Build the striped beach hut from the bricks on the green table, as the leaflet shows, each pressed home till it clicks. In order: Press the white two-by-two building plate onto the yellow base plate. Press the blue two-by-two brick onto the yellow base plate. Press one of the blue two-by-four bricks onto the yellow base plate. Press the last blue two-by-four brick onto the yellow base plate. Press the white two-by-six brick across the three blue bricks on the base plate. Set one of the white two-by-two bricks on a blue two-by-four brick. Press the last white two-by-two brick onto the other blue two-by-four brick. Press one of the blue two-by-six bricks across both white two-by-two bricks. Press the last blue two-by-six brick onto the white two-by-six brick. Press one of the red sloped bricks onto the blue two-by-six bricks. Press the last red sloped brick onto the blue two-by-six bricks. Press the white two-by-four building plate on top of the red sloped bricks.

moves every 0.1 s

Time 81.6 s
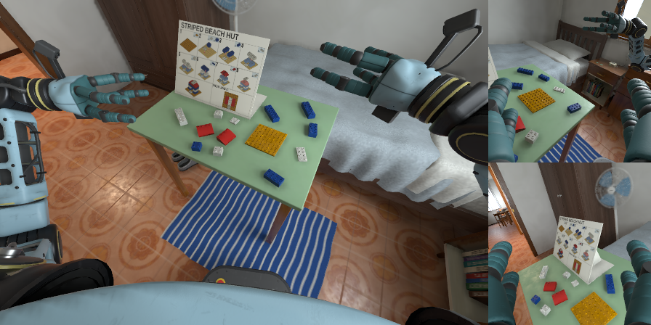C555 R546543332448507585584524549112t519434631i519566631m481566631r481434631e618585242 L441560330598513518520479404112t519566631i519434631m481434631r481566631e396599260

R500500499 L500499499
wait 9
B501504503
B505515512
R499499499 B510530524
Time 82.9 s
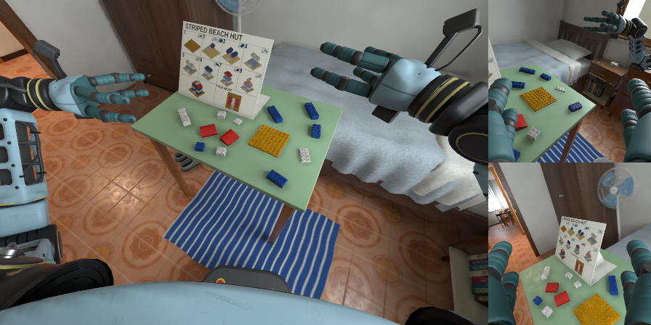C555 R546543332448507585584524549112t519434631i519566631m481566631r481434631e616585243 L441559331598513518520480404112t519566631i519434631m481434631r481566631e394599261

L495502501 B514543535
B517553543
B519558548
B519559548
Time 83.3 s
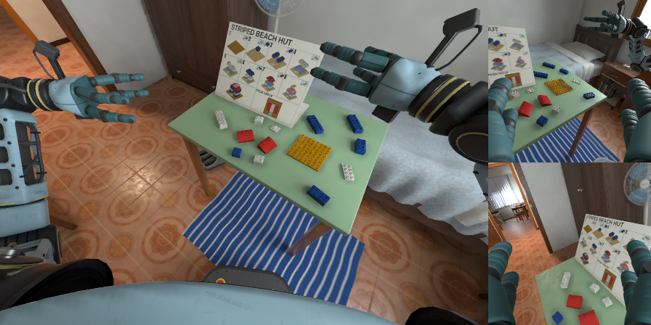C555 R546543332448507585584524549112t519434631i519566631m481566631r481434631e621585238 L441560330598513518520479404112t519566631i519434631m481434631r481566631e399599260

B517554544
B514545537
B510533527
B506518515
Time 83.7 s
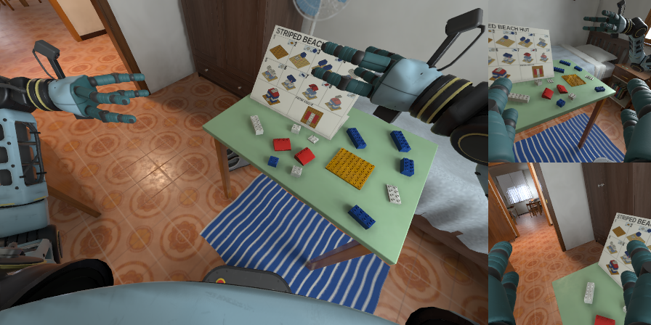C555 R546543331448507585584524549112t519434631i519566631m481566631r481434631e620585241 L442560330598512518520479404112t519566631i519434631m481434631r481566631e397599259

hold
hold
hold
hold
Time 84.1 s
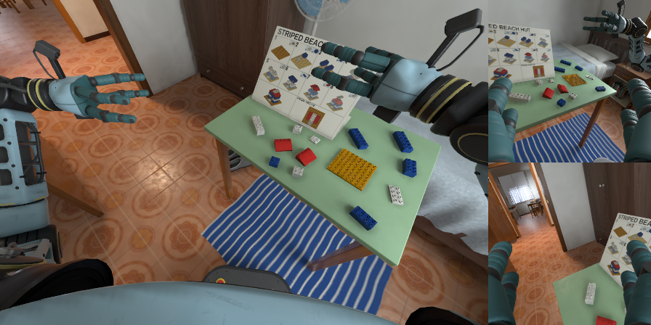C555 R546543332448507585584524549112t519434631i519566631m481566631r481434631e617585242 L441560330598513518520479404112t519566631i519434631m481434631r481566631e395599260

hold
hold
hold
R501500499t500501500i500499500m500499500r500501500
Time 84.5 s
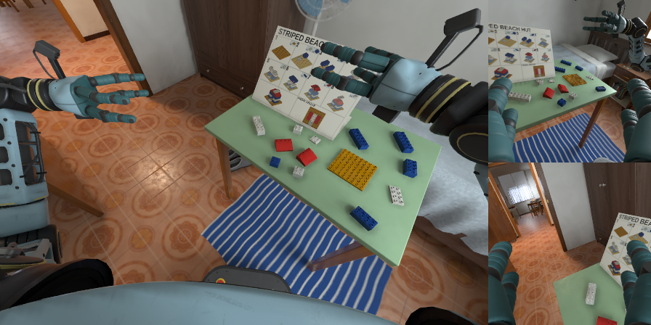C555 R546543332448507585584524549112t519434631i519566631m481566631r481434631e618585242 L441560330598513518520479404112t519566631i519434631m481434631r481566631e396599260

R502504502501502500500t500512500i500488500m500488500r500512500
R503509506501505500500
R506518512502509499500t500511500i500489500m500489500r500511500
R509527518503514499500t500511499i500490499m500490499r500510499
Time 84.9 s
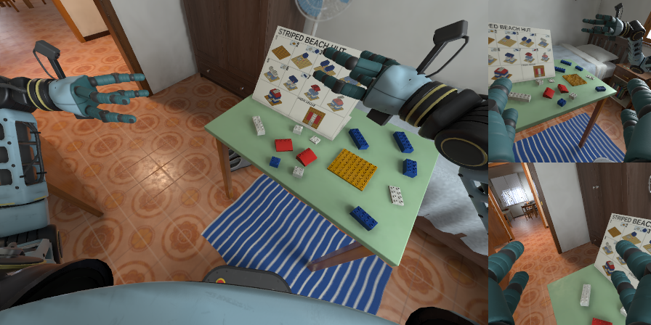C555 R548547335454506589587523543090t519447631i519553632m481553632r481447632e616588242 L441560330598513518520479404112t519566631i519434631m481434631r481566631e396599260

R511536521503518498500t500511497i500489499m500489499r500511499
R512542521502522497500t500511492i500489495m500489495r500511495
R512545518500523496500t500517483i500488487m500488487r500512487
R512546515498524495500t500515484i500484483m500484483r500516483e463535499
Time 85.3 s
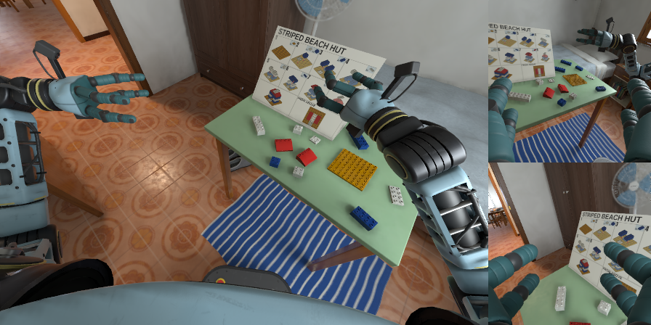C555 R552561342477505597596519522057t519466620i519539624m481539624r481461624e607601241 L441560330598513518520479404112t519566631i519434631m481434631r481566631e396599260

R512545514495524495500t500509490i500486485m500486485r500514485e464529502
R512544515493524495500t500501500i500494497m500494497r500506497e465524506
R512542517491523496500t500501498i500497496m500497496r500503496e465520512
R511542519489522497500t500505497i500495498m500495498r500505498e466516516
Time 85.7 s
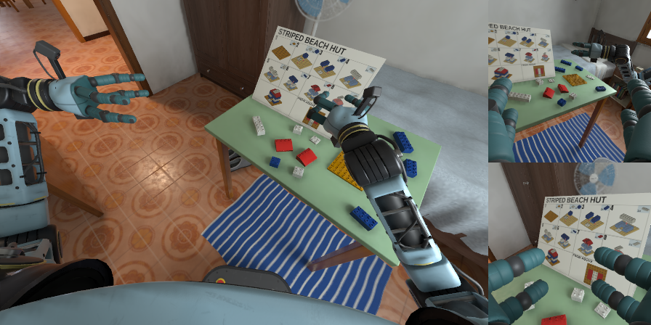C555 R557577348505514599599514493041t519472614i519529615m481529615r481471615e595609242 L441560330598513518520479404112t519566631i519434631m481434631r481566631e396599260

R511540520488521498500t500510494i500486494m500486494r500514494
R511539520486520499500t500501499i500498498m500498498r500502498
R512538520485520500500t500497501i500503499m500503499r500497499
R512537520484519501500
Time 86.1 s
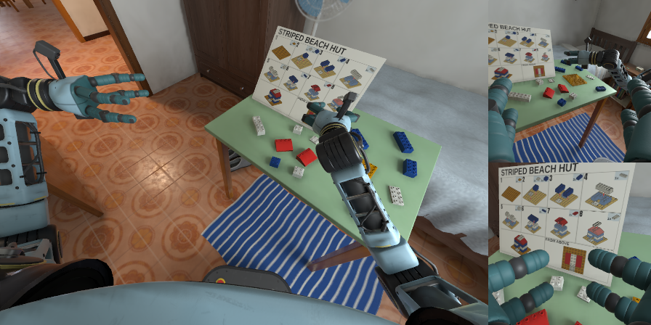C555 R561591356528529592594510468034t519474611i519525612m481525612r481475612e584613249 L441560330598513518520479404112t519566631i519434631m481434631r481566631e396599260

R512535520484518503500e473497529
R512534520483517504500t500499500e475493530
R513534520483517506500e476491531
R513533519482516507500e476488531
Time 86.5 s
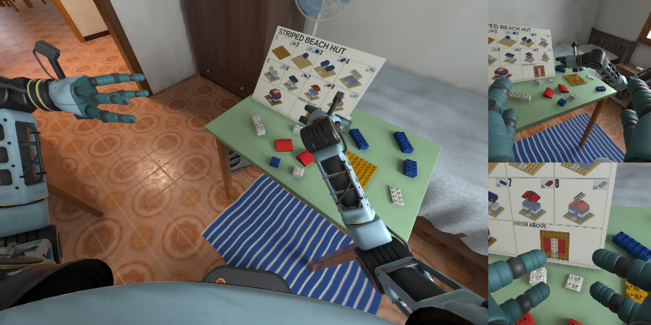C555 R566603363543547577585506448038t519473612i519527612m481527612r481473612e575611258 L441560330598513518520479404112t519566631i519434631m481434631r481566631e396599260

R513532518483516508500
R513530518483515509500
R513530517483514511500
R513528516483513512500
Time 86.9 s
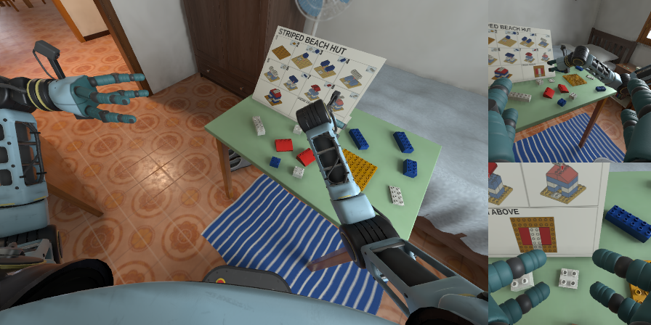C555 R570615369549566556574502433038t519473612i519527612m481527612r481473612e567606269 L441560330598513518520479404112t519566631i519434631m481434631r481566631e396599260

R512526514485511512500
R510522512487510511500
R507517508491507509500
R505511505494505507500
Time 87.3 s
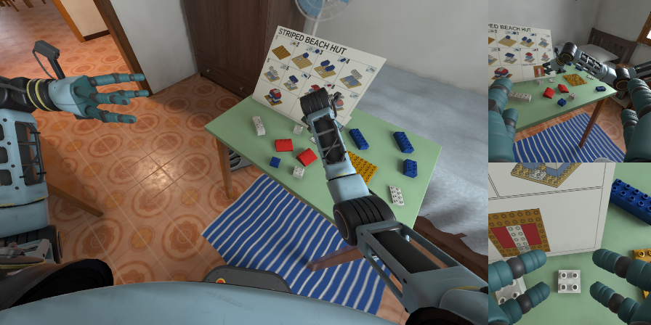C555 R574622373546579540566500425038t519473612i519527612m481527612r481473612e563599277 L441560330598513518520479404112t519566631i519434631m481434631r481566631e396599260

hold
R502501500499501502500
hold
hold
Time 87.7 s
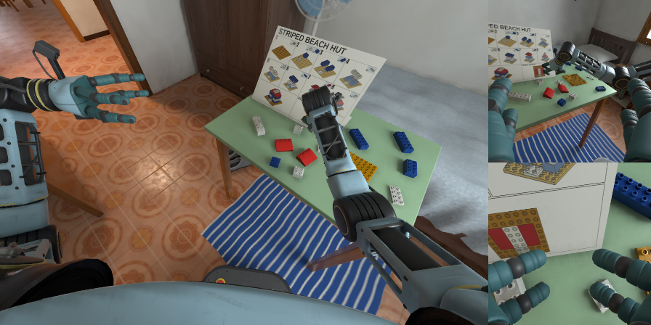C555 R574623373545581538565500424038t519473612i519527612m481527612r481473612e562597279 L441560330598513518520479404112t519566631i519434631m481434631r481566631e396599260

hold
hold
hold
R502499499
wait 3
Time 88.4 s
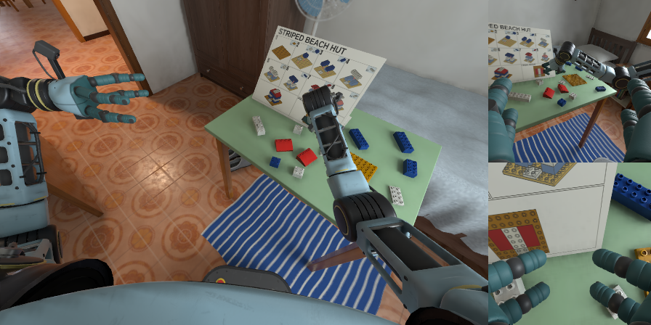C555 R574623373545581538565500424038t519473612i519527612m481527612r481473612e562597279 L441560330598513518520479404112t519566631i519434631m481434631r481566631e396599260

R501500498500498500500
R501500498500495500500
R501500496501491500500
R500499495501486500500
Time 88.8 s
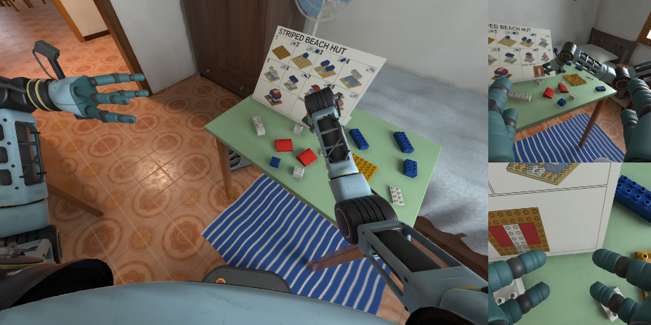C555 R574623373542581541570500429038t519473612i519527612m481527612r481473612e563598277 L441560330598513518520479404112t519566631i519434631m481434631r481566631e396599260

R500499494501482499500
R501499494501478499500e518513484
R501500494501477499500e520513483
R501500494501476500500e521511483
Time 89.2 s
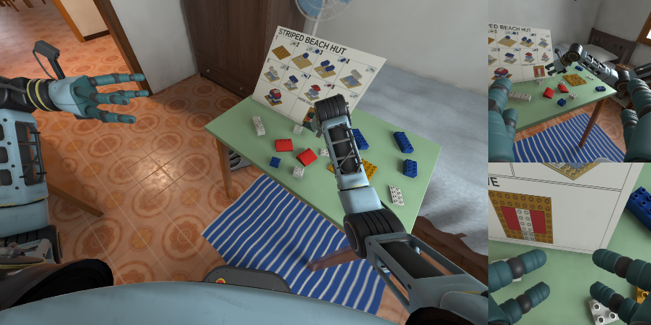C555 R574623371531580552586500449038t519473612i519527612m481527612r481473612e569603272 L441560330598513518520479404112t519566631i519434631m481434631r481566631e396599260

R501500493501476500500
R501499493502476500500
R501499493502476500500
R501499493502476500500
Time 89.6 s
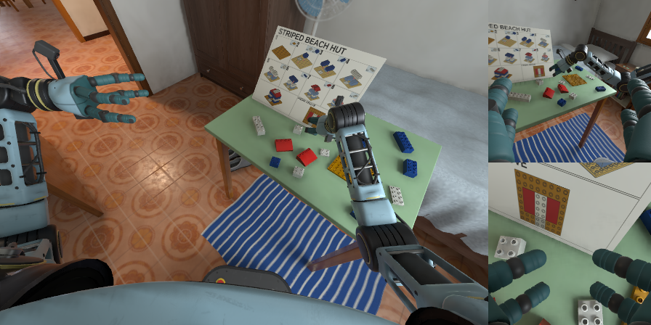C555 R573623369515578560597500475038t519473612i519527612m481527612r481473612e575607266 L441560330598513518520479404112t519566631i519434631m481434631r481566631e396599260

R500500493502476500500
R501500493501477500500
R501499493502477501500
R501499493501476501500
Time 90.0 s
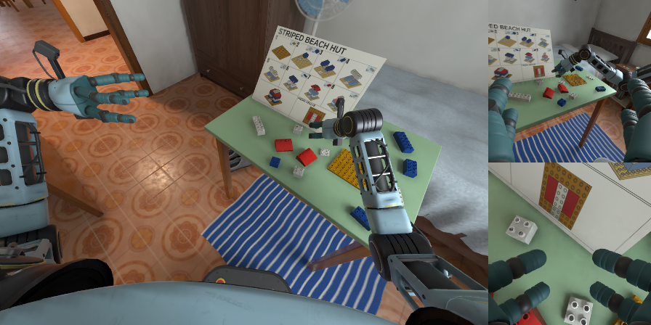C555 R573623368501577563600500499038t519473612i519527612m481527612r481473612e581608262 L441560330598513518520479404112t519566631i519434631m481434631r481566631e396599260

R500499492502476501500
R501499492502476501500
R501500492502476501500
R501500493501476501500
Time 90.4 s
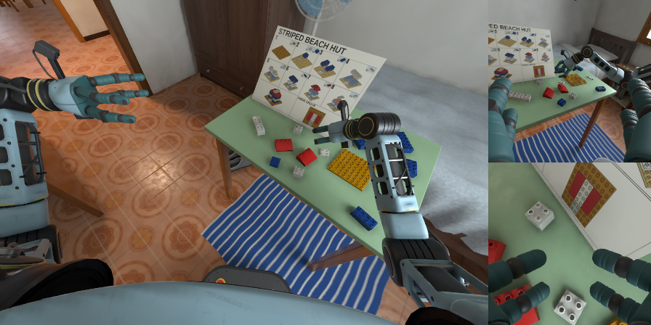C555 R572623365482576562596500528038t519473612i519527612m481527612r481473612e587607259 L441560330598513518520479404112t519566631i519434631m481434631r481566631e396599260

R501500493501476501500
R501499492501476501500
R501499492501476501500
R501499492501476501500
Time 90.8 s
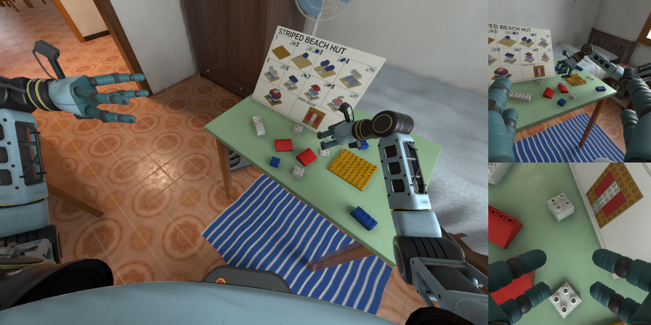C555 R572623362462575554582500557038t519473612i519527612m481527612r481473612e591605259 L441560330598513518520479404112t519566631i519434631m481434631r481566631e396599260

R501499492501476501500
R501499492501476502500
R501499492501476502500
R501499492501477502500
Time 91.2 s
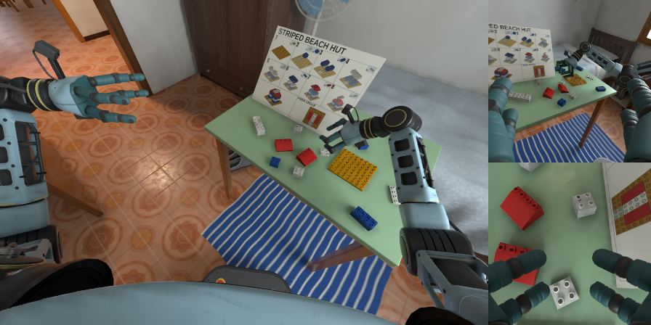C555 R572623360447574542562500578038t519473612i519527612m481527612r481473612e593601262 L441560330598513518520479404112t519566631i519434631m481434631r481566631e396599260

R501499492501477501500
R501499492501477501500
R501499493501478501500
R501499493501480501500
